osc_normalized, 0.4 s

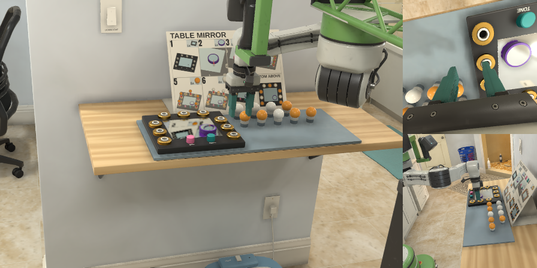R 764 71 93, 0 0 -100, -1 100 0, 44. Base. Camera -710 668 730, 87 -28 -41, -28 -96 5

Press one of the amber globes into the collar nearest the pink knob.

[0.367, -0.247, -0.046, 0.000, 0.000, 0.000, 0.06, 0.000, 0.000, 0.000]
